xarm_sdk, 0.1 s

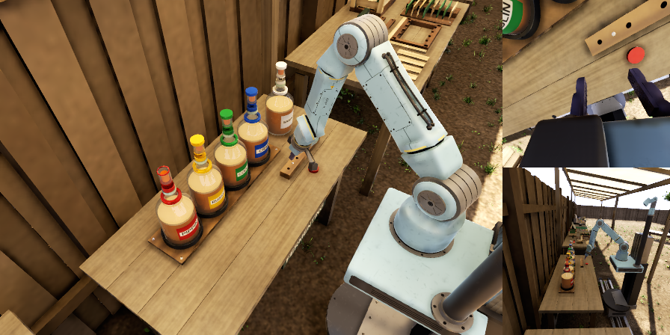R 523 -122 161, 31 -9 -95, -29 -96 0, 56. Base. Camera 146 667 1050, 39 -55 -74, -83 -56 -3
arm.set_servo_cartesian([523.1, -122.2, 160.6, 180.0, -18.9, -16.6])
arm.set_gripper_position(659)
base.move(0.0, 0.0, 0.0)

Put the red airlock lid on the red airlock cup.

arm.set_servo_cartesian([507.5, -159.8, 126.6, 179.7, -19.9, -20.5])
